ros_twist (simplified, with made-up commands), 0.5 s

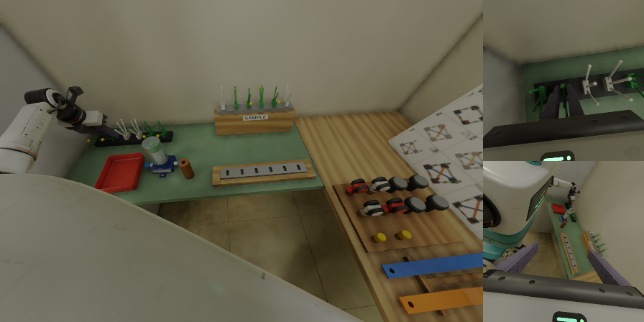R 268 -194 416, 17 80 -57, 92 8 39, 128. L 394 775 39, 37 21 -90, 50 -87 0, 17. Base. Head 24 51. Camera 139 31 529, 57 25 -78, 41 -91 0

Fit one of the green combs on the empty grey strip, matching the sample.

right_twist: {linear: {x: 0.000, y: 0.000, z: 0.000}, angular: {x: 0.00, y: 0.00, z: 0.00}}
right_gripper: {position: 0.128}
left_twist: {linear: {x: -0.002, y: -0.001, z: 0.040}, angular: {x: 0.00, y: 0.00, z: 0.00}}
left_gripper: {position: 0.000}
cmd_vel: {linear: {x: 0.000, y: 0.000}, angular: {z: 0.000}}
head: {pan: 0.00, tilt: 0.00}
